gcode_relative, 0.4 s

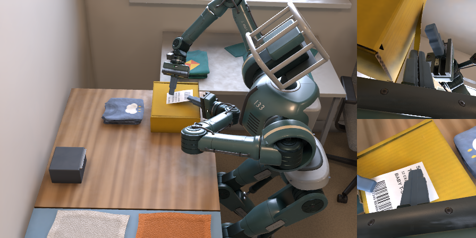R 417 -265 120, 18 72 -67, 97 -25 -1, 0. L 335 -235 108, 75 -65 -13, 17 0 99, 0. Base. Camera 432 1168 1220, -3 -75 -66, -100 1 3

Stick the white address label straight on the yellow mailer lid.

T1 G91 G1 X0.3 Y1.1 Z-6.3 A0.0 B0.0 C0.0 S0.7
T2 G91 G1 X0.0 Y0.0 Z0.0 A0.0 B0.0 C0.0 S0.0
